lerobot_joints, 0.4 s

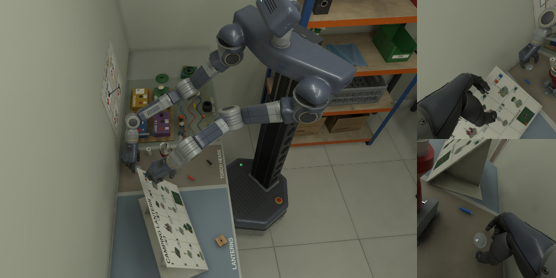R joints 34 45 -40 39 62 -57 -64, 617 -284 36, 2 2 -100, 76 65 2, 35, tips 15 12 124, 15 81 125, 6 43 74, -10 40 66, -21 39 60. L joints -45 69 58 70 -29 -85 -46, 615 -6 298, 0 0 -100, -79 61 0, 50, tips 15 -14 124, 24 -79 125, 6 -80 126, -10 -40 66, -21 -39 59. Torso joints 691. Base. Camera 871 578 1379, -38 -45 -81, -77 64 0
{"right_j1.pos": 33.8, "right_j2.pos": 44.8, "right_j3.pos": -39.6, "right_j4.pos": 39.2, "right_j5.pos": 62.4, "right_j6.pos": -56.6, "right_j7.pos": -64.4, "right_grip.pos": 37, "right_thumb_x.pos": 15.1, "right_thumb_y.pos": 12.0, "right_thumb_z.pos": 124.4, "right_index_x.pos": 15.3, "right_index_y.pos": 81.3, "right_index_z.pos": 125.4, "right_middle_x.pos": 6.5, "right_middle_y.pos": 43.1, "right_middle_z.pos": 73.7, "right_ring_x.pos": -9.9, "right_ring_y.pos": 40.0, "right_ring_z.pos": 66.0, "right_little_x.pos": -21.4, "right_little_y.pos": 39.4, "right_little_z.pos": 59.5, "left_j1.pos": -45.3, "left_j2.pos": 69.0, "left_j3.pos": 57.7, "left_j4.pos": 69.7, "left_j5.pos": -29.5, "left_j6.pos": -84.8, "left_j7.pos": -46.4, "left_grip.pos": 53, "left_thumb_x.pos": 15.4, "left_thumb_y.pos": -14.0, "left_thumb_z.pos": 124.2, "left_index_x.pos": 23.9, "left_index_y.pos": -79.1, "left_index_z.pos": 125.5, "left_middle_x.pos": 6.0, "left_middle_y.pos": -79.6, "left_middle_z.pos": 125.5, "left_ring_x.pos": -9.6, "left_ring_y.pos": -39.9, "left_ring_z.pos": 66.1, "left_little_x.pos": -21.2, "left_little_y.pos": -39.1, "left_little_z.pos": 59.2, "t1.pos": 690.7, "forward.pos": 0.0, "left.pos": 0.0, "turn_left.pos": 0.0}

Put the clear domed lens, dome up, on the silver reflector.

{"right_j1.pos": 32.8, "right_j2.pos": 44.9, "right_j3.pos": -39.2, "right_j4.pos": 37.4, "right_j5.pos": 63.0, "right_j6.pos": -55.4, "right_j7.pos": -66.0, "right_grip.pos": 37, "right_thumb_x.pos": 14.2, "right_thumb_y.pos": 11.8, "right_thumb_z.pos": 124.4, "right_index_x.pos": 15.4, "right_index_y.pos": 81.3, "right_index_z.pos": 125.3, "right_middle_x.pos": 6.5, "right_middle_y.pos": 43.1, "right_middle_z.pos": 73.8, "right_ring_x.pos": -9.9, "right_ring_y.pos": 39.9, "right_ring_z.pos": 65.9, "right_little_x.pos": -21.0, "right_little_y.pos": 39.5, "right_little_z.pos": 59.4, "left_j1.pos": -45.3, "left_j2.pos": 69.0, "left_j3.pos": 57.7, "left_j4.pos": 69.5, "left_j5.pos": -29.5, "left_j6.pos": -84.8, "left_j7.pos": -46.4, "left_grip.pos": 52, "left_thumb_x.pos": 15.5, "left_thumb_y.pos": -14.1, "left_thumb_z.pos": 124.2, "left_index_x.pos": 23.9, "left_index_y.pos": -79.2, "left_index_z.pos": 125.5, "left_middle_x.pos": 5.9, "left_middle_y.pos": -79.7, "left_middle_z.pos": 125.5, "left_ring_x.pos": -9.7, "left_ring_y.pos": -39.8, "left_ring_z.pos": 66.1, "left_little_x.pos": -21.5, "left_little_y.pos": -39.6, "left_little_z.pos": 58.8, "t1.pos": 690.7, "forward.pos": 0.0, "left.pos": 0.0, "turn_left.pos": 0.0}
